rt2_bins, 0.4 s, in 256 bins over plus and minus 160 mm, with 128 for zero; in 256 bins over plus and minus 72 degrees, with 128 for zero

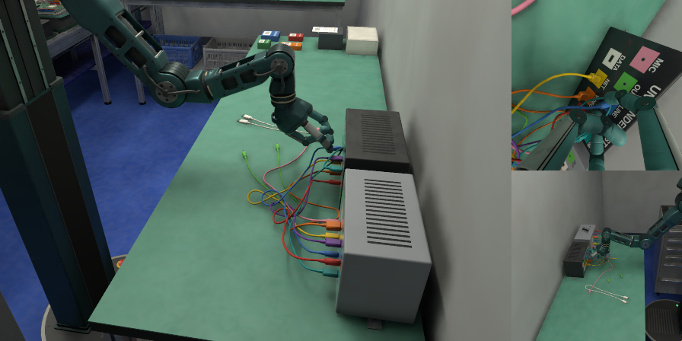R 663 33 948, 72 0 -69, 69 0 72, 33, tips 0 30 106, 19 11 150, -19 11 150. Base. Camera 660 -893 1488, -15 82 -56, 98 18 -1

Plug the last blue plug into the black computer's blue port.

0 128 128 128 128 128 128 199 128 128 128 127 127 130 131 126 129 128 128 128
